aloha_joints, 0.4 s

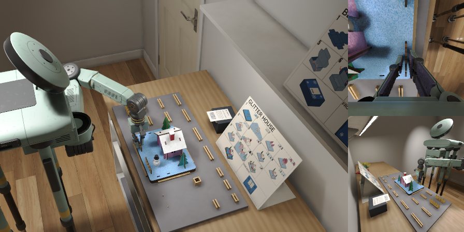R joints -88 102 79 142 74 88 35, 504 71 63, -1 0 -100, -100 1 1, 14. Torso joints 618. Base. Camera 173 -1180 1405, 28 69 -67, 93 -36 2
[-1.528, 1.778, 1.378, 2.486, 1.285, 1.528, 0.609, 0.12, 0.618, 0.000, 0.000, 0.000]

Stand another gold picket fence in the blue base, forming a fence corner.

[-1.532, 1.790, 1.340, 2.477, 1.250, 1.544, 0.616, 0.12, 0.618, 0.000, 0.000, 0.000]
